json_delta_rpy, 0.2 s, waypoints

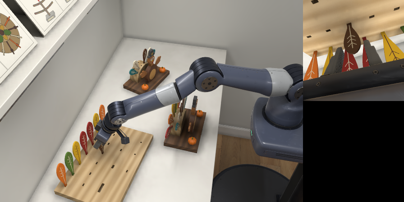R 778 234 99, 44 -6 -89, 14 99 0, 44. Base. Camera 383 1001 1096, 16 -72 -68, -98 -22 0

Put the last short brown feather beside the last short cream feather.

{"arm": {"grip": 0.20}, "base": {"forward": 0.0, "left": -0.1, "turn_left": 0.0}}
